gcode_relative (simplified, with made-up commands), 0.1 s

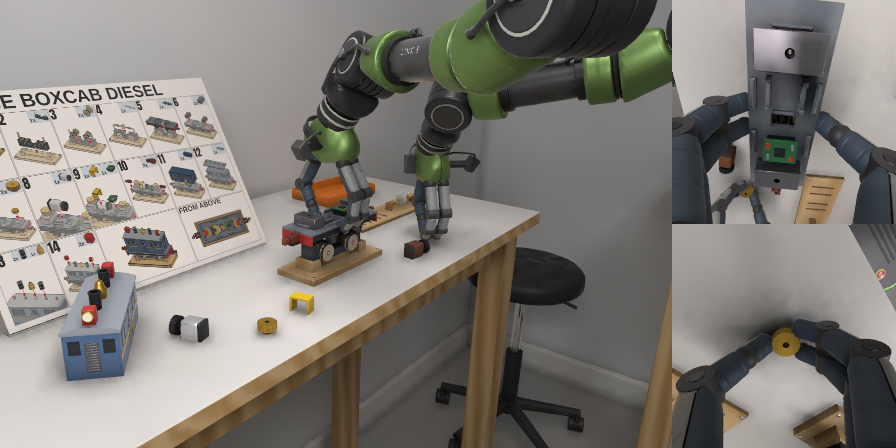R 498 -194 18, -4 3 -100, -78 62 5, 15, tips 0 -17 145, 12 15 145, -12 15 146. L 556 5 77, -3 0 -100, 100 -3 -3, 49, tips 0 33 145, 12 -34 147, -12 -34 146. Base. Camera 26 689 351, 58 -76 -31, -79 -61 2

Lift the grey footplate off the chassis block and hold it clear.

T1 G91 G1 X-0.2 Y-0.2 Z0.3 A0.0 B0.0 C0.0 S17.4
T1 M100 (thumb) 0.0 -0.9 0.2
T1 M100 (index) 0.0 2.2 0.1
T1 M100 (middle) 0.0 2.2 0.1
T2 G91 G1 X0.3 Y18.2 Z13.3 A0.0 B0.0 C1.8 S34.8
